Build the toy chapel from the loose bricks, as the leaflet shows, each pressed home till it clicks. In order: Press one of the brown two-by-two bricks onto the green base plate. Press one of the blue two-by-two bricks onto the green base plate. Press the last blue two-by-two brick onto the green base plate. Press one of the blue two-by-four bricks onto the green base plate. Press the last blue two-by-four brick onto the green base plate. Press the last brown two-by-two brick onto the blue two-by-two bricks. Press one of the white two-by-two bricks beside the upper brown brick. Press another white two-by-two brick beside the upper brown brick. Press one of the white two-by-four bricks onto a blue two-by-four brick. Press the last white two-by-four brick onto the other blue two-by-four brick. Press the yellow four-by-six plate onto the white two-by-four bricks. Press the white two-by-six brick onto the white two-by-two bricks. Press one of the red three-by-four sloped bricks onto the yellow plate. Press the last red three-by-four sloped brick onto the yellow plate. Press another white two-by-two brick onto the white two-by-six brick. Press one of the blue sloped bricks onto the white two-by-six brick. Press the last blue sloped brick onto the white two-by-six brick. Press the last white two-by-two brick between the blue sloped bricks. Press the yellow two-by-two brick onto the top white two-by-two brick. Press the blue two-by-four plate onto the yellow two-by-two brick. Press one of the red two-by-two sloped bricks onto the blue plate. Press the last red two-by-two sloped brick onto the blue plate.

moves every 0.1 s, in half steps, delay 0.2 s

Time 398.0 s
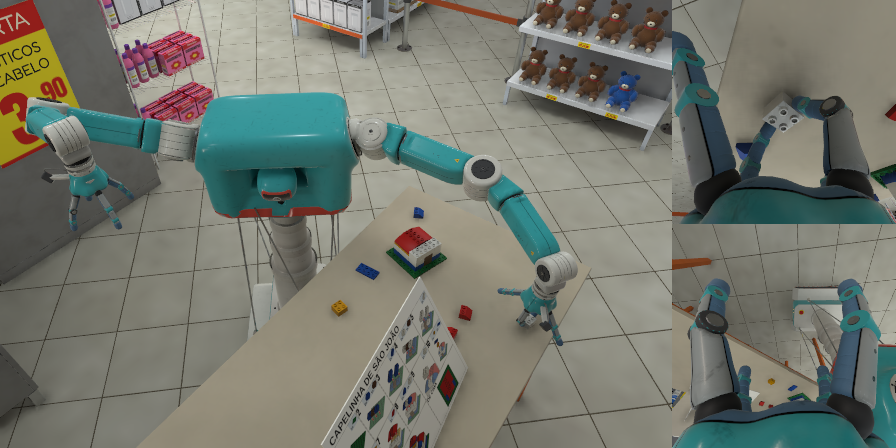C544 R355701475500600500569500572126t500427623i572500623m500572623r428500623e312670530 L616777445495600507420500441029t500520623i595500610m500478624r404500609e587707504

L431412494500510500500t500475484i494500505m500535475r507500506
L411402493500512500500i493500505
L397404492500516500500i494500504r505500504
L391412490502516501500i496500503r505500504e493456500
L390430489501516503500i494500504
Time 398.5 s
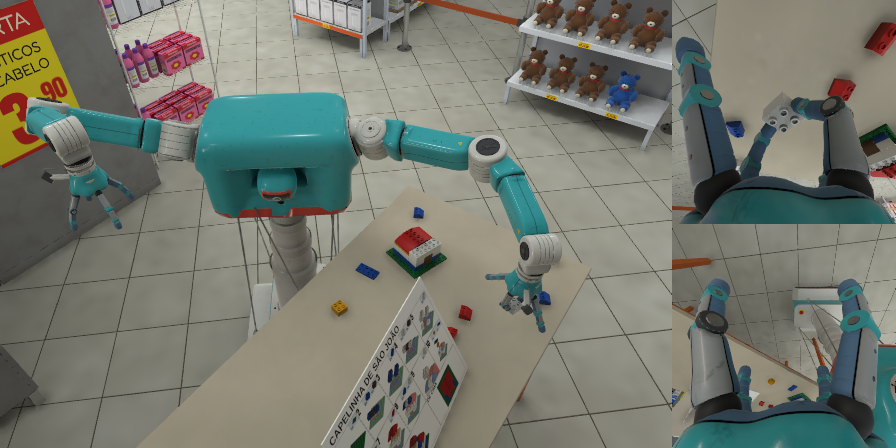C544 R355701475500600500569500572126t500427623i572500623m500572623r428500623e312670530 L602759443496600507415500447025t500519622i590500614m500480622r410500614e590696510

L390450489499516502500
L397474492500516500500i498500501r502500501
L413490494500514500500i499500500
L436496494502510501500
L461498495502506501500i497500501r503500502
